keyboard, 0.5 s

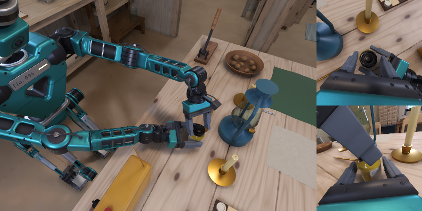R 174 641 358, 98 16 8, 8 0 -100, 75. L 174 591 357, 18 88 -43, -92 0 -38, 64. Camera 1445, 2 78 62, 100 -3 0

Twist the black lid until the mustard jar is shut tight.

R> a50 r11 s4 z19 L> a8 r41 w21 z8
